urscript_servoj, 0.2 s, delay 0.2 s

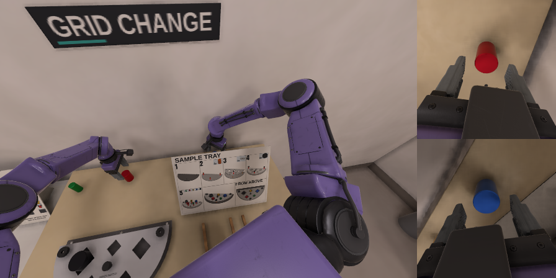R joints 116 39 28 94 -52 -54 109, 515 -296 85, 0 0 -100, -86 -51 0, 74. L joints 100 8 30 53 124 65 -109, 636 184 86, 0 0 -100, 92 -39 1, 68. Torso joints 840. Base. Camera 118 -37 734, 58 -31 -75, -47 -88 0
servoj([2.0200, 0.6756, 0.4963, 1.6411, -0.9093, -0.9506, 1.8952]) # right
rq_move(53) # right
servoj([1.7514, 0.1459, 0.5206, 0.9195, 2.1659, 1.1381, -1.9073]) # left
rq_move(72) # left
set_torso([0.840])
set_base([0.000, 0.000, 0.0000])

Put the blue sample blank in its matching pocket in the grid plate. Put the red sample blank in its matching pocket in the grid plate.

servoj([1.9346, 0.6617, 0.5137, 1.5999, -0.9559, -0.8998, 1.8933]) # right
servoj([1.6697, 0.1301, 0.5282, 0.8535, 2.1612, 1.1106, -1.9084]) # left
set_base([0.000, 0.000, 0.0001])
